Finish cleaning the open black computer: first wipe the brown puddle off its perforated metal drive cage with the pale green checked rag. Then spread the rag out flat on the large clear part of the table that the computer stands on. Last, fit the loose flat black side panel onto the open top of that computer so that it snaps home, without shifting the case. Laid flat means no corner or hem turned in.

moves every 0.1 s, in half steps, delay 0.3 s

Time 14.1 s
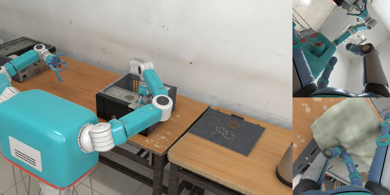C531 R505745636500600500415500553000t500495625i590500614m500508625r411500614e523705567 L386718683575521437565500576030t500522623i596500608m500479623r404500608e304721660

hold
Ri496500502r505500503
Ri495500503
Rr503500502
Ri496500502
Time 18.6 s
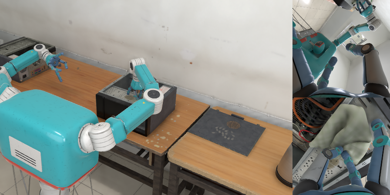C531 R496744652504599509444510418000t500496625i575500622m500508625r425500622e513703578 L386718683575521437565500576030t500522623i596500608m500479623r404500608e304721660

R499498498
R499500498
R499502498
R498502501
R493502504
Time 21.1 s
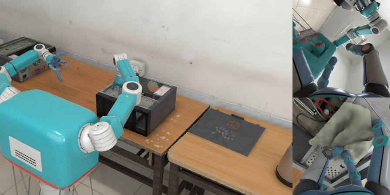C531 R472745667504599509444510418000t500496625i575500622m500508625r425500622e488702592 L386718683575521437565500576030t500522623i596500608m500479623r404500608e304721660

R499428496510492499500 L511500493499500498500
R497408497514488498500 L512500492
R499400496516488498500 L514500492498500499500
R496400495514488498500 L515500494498500499500t500499500m500501500
R496400495515486500500 L515502494
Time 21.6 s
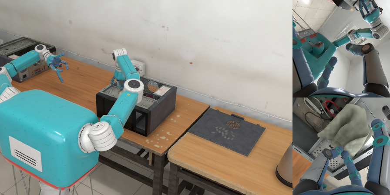C531 R472731667504598517449517415000t500496625i575500622m500508625r425500622e491696590 L388718683575520437565499576030t500522623i596500608m500479623r404500608e305722660

R496402495515486500500e502450483 L512502492499500498500
R490410488512484499500e500450484 L512500492
R482420480510480497500 L512500492499500498500
R471436471507474496500 L515502494498500499500
R463446463505470495500 L515502494498500499500
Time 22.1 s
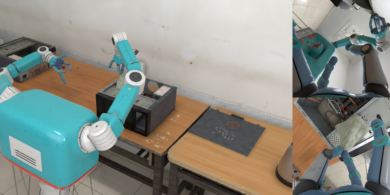C531 R471704666502595531461529412000t500496625i575500622m500508625r425500622e491682586 L393719681575518436565500576028t500521623i596500608m500479623r404500608e306723661

R454456455502466493500 L514500492499500498500
R446460448502464493500 L512500492499500498500t500499500m500502500
R446466446500462494500 L512500492499500498500m500501500
R446466446500462494500 L515500494498500499500
R446464448500462494500 L511500495
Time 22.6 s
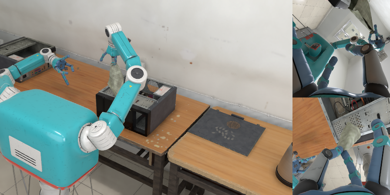C531 R460691655497594535490534407000t500496625i575500622m500508625r425500622e494676582 L397720680575516436565500576027t500520623i596500608m500480623r404500608e308725661

R447464450500462494500e494472487 L507500496499500498500
R455472458499470496500e495468483
R469480469499480498500e497478488
R485490483499490498500
R496494495500496500500 L499498498
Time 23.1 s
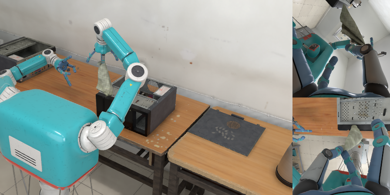C531 R446682642491594533524534409000t500496624i575500622m500508625r425500622e493670579 L399721679575514436565500576026t500520623i596500608m500480623r404500608e309726662

hold
hold
hold
R498498499
hold
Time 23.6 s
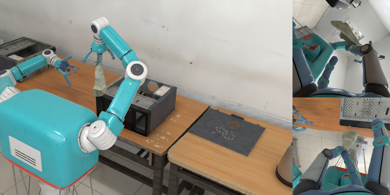C531 R444681640489594532529534411000t500496624i575500622m500508625r425500622e493669579 L399721679575514436565500576026t500520623i596500608m500480623r404500608e309726662

hold
hold
hold
hold
hold
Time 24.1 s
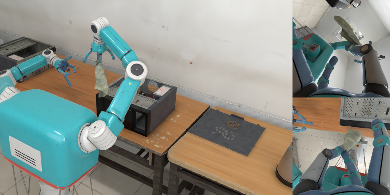C531 R444681640489594532529534410000t500496624i575500622m500508625r425500622e493669579 L399721679575514436565500576026t500520623i596500608m500480623r404500608e309726662

hold
hold
R512502513502510499500
R527506532505524503500
R545510552507538504500
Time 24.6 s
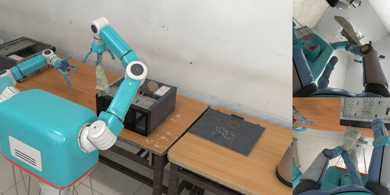C531 R444681640489594532529534410000t500496624i575500622m500508625r425500622e493669579 L399721679575514436565500576026t500520623i596500608m500480623r404500608e309726662

R557514563508546506500
R558518569508548506500
R555522566506548507500
R546534554502544506500
R534550540495538504500
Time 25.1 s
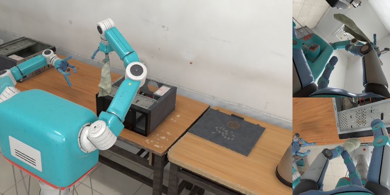C531 R457685655498592540495540408000t500496624i575500622m500508625r425500622e492672581 L399721679575514436565500576026t500520623i596500608m500480623r404500608e309726662

R520568526489528505500
R507580511483522507500e493532519
R505590503477520506500
R502592499477518506500
R498596501475516507500
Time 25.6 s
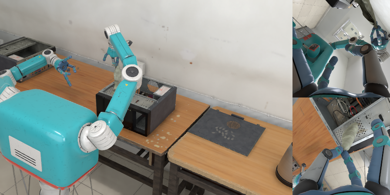C531 R465702665505595531463531413000t500496624i575500622m500508625r425500622e488679586 L399721679575514436565500576026t500520623i596500608m500480623r404500608e309726662

R500596500475516507500
R500590500479516506500
R500582500481514505500
R499570498487508504500
R499556498494504502500
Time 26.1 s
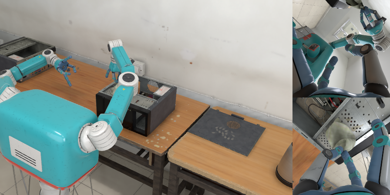C531 R466729665502600508447508415000t500496624i575500622m500508625r425500622e483692592 L399721679575514436565500576026t500520623i596500608m500480623r404500608e309726662

R501538498
R499524498
hold
R499500498
hold
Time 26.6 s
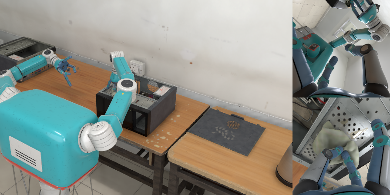C531 R466743665500600502444502417000t500496624i575500622m500508625r425500622e482701594 L399721679575514436565500576026t500520623i596500608m500480623r404500608e309726662

hold
hold
R498498501
R498500501
R499500498
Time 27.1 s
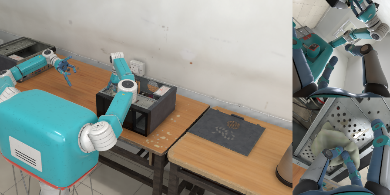C531 R466744665500600502444502417000t500496624i575500622m500508625r425500622e483701594 L399721679575514436565500576026t500520623i596500608m500480623r404500608e309726662

R501500496
R507500494
R516500489
R522500483
R528500480
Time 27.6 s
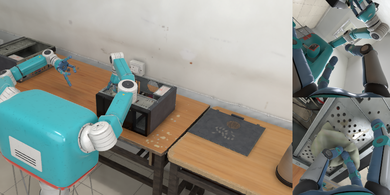C531 R466744664501600502444502417000t500496624i575500622m500508625r425500622e484701594 L399721679575514436565500576026t500520623i596500608m500480623r404500608e309726662

R530500479
R532500479
R532500481
R532502481
R530502479
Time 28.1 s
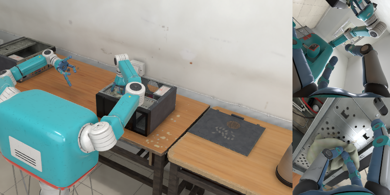C531 R474744660500600502444502417000t500496624i575500622m500508625r425500622e494702590 L399721679575514436565500576026t500520623i596500608m500480623r404500608e309726662

R532500479
R532502479
R532502479
R532502479
R528502482
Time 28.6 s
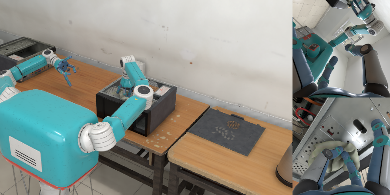C531 R482745655500600502444502417000t500496624i575500622m500508625r425500622e503704585 L399721679575514436565500576026t500520623i596500608m500480623r404500608e309726662

R523502485
R518502489
R509502493
hold
hold
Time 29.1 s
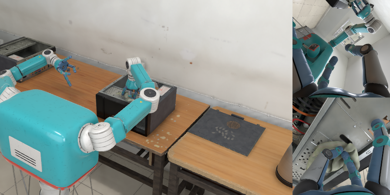C531 R489745651500600502444502417000t500496624i575500622m500508625r425500622e509704581 L399721679575514436565500576026t500520623i596500608m500480623r404500608e309726662

R499482498502502499500
R498458499508504498500
R492428500514506498500
R489410499516508500500
R489400499516508500500
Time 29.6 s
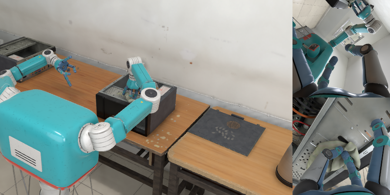C531 R490741650501600505442504418000t500496624i575500622m500508625r425500622e510703580 L400721679575514436565500576026t500520623i596500608m500480623r404500608e309726662

R491402498516510500500
R491402498518510499500e497448488
R489404499518508499500
R485406498516508500500
R479412498515510502500
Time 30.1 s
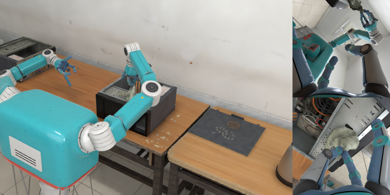C531 R487715651503598520436517425000t500496624i575500622m500508625r425500622e510690577 L399721679575514436565500576026t500520623i596500608m500480623r404500608e309726662

R465426493511510503500
R449438489508512506500
R430452486505512509500e473462501
R414462482503512510500e470458498
R409468479501512510500e466468505
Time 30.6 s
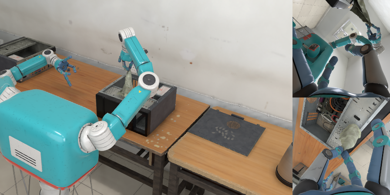C531 R479693650503595532428524435000t500496624i575500622m500508625r425500622e505679576 L399721679575514436565500576026t500520623i596500608m500480623r404500608e309726662

R407470480499512513500e463478510
R407470480499512513500
R411470479499510513500
R427476483501508510500
R447484488500506508500
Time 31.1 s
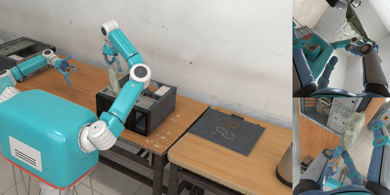C531 R455685645497594533419517444000t500496624i575500622m500508625r425500622e495670578 L399721679575514436565500576026t500520623i596500608m500480623r404500608e309726662

R473490493
hold
hold
hold
R499498498500502500500
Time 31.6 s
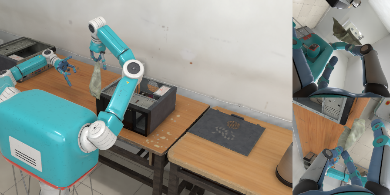C531 R443681642493594533416512447000t500496624i575500622m500508625r425500622e489668580 L399721679575514436565500576026t500520623i596500608m500480623r404500608e309726662

hold
hold
hold
R498496499
hold
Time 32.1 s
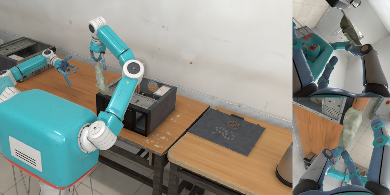C531 R443682642493594533415511448000t500496624i575500622m500508625r425500622e489668580 L399721679575514436565500576026t500520623i596500608m500480623r404500608e309726662

hold
hold
R499498498
hold
hold
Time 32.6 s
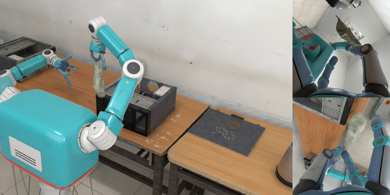C531 R443681642493594533415511448000t500496624i575500622m500508625r425500622e489668580 L399721679575514436565500576026t500520623i596500608m500480623r404500608e309726662

hold
hold
hold
hold
hold
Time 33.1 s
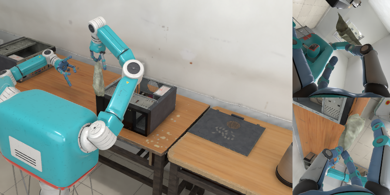C531 R443682642493594533415512448000t500496624i575500622m500508625r425500622e489668580 L399721679575514436565500576026t500520623i596500608m500480623r404500608e309726662

hold
hold
hold
hold
hold
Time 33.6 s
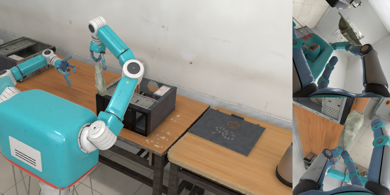C531 R443682642493594533415511448000t500496624i575500622m500508625r425500622e489668580 L399721679575514436565500576026t500520623i596500608m500480623r404500608e309726662

hold
hold
hold
hold
hold
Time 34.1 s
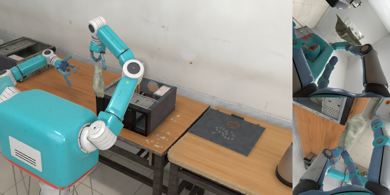C531 R443682642493594533415511448000t500496624i575500622m500508625r425500622e489668580 L399721679575514436565500576026t500520623i596500608m500480623r404500608e309726662

hold
hold
hold
hold
hold
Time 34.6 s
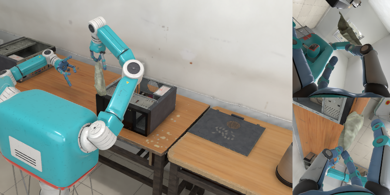C531 R443682642493594533415512448000t500496624i575500622m500508625r425500622e489668580 L399721679575514436565500576026t500520623i596500608m500480623r404500608e309726662

hold
hold
hold
hold
hold
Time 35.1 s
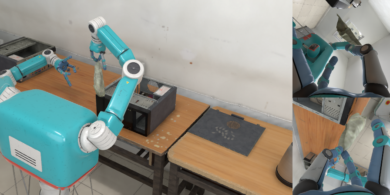C531 R443682642493594533415511448000t500496624i575500622m500508625r425500622e489668580 L399721679575514436565500576026t500520623i596500608m500480623r404500608e309726662

hold
hold
hold
hold
hold
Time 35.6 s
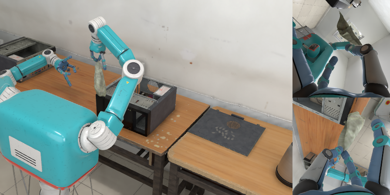C531 R443682642493594533415511448000t500496624i575500622m500508625r425500622e489668580 L399721679575514436565500576026t500520623i596500608m500480623r404500608e309726662

hold
hold
hold
hold
R499496498501490496500 L511496493500504500500
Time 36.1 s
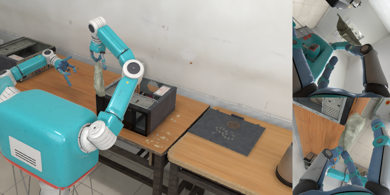C531 R443682642493594533415511448000t500496624i575500622m500508625r425500622e489668580 L399721679575514436565500576026t500520623i596500608m500480623r404500608e309726662

R499496498502480493500 L523494485501508502500
R499498498503470489500 L538492479501514502500
R499498498503462487500 L547488475502518499500t500499500m500502500
R498498499502458485500 L551490474502520501500m500501500
R498496499502458485500 L551490474502520501500
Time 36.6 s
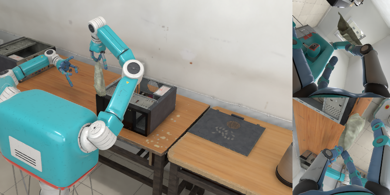C531 R443681642493594533424517437000t500496624i575500622m500508625r425500622e489668580 L404720676571514431570500572026t500520623i596500608m500480623r404500608e314727664

R499496498504458484500 L552490471502520501500
R499498498504458484500 L550490472502520501500t500499500m500502500
R499498498502458485500e501498498 L550490472501520502500m500501500
R498496499503458487500 L549490474501518502500
R499496496503466489500e504492493 L542490478502514499500
